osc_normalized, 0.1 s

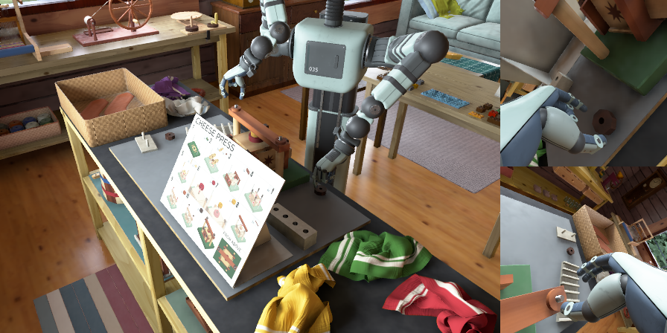R 393 -237 1060, -3 -2 -100, 6 -100 1, 44, tips 13 11 104, 20 67 105, 6 67 105, -9 34 54. L 513 136 880, 1 -1 -100, -82 58 -1, 29, tips 13 -12 105, 13 -69 106, 5 -37 61, -8 -34 54. Base. Camera 1566 372 1633, -76 -35 -55, -42 91 0

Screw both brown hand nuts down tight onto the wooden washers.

[0.062, -0.066, -0.030, 0.002, -0.007, 0.001, -0.09, 0.000, 0.000, 0.000, 0.000, 0.000, 0.000, 0.000, 0.000, 0.000, 0.000, 0.000, 0.000, 0.002, 0.000, -0.001, 0.000, 0.000, 0.000, 0.00, 0.000, 0.000, 0.000, 0.000, 0.000, 0.000, 0.000, 0.000, 0.000, 0.000, 0.000, 0.000, 0.000, 0.000, 0.000]
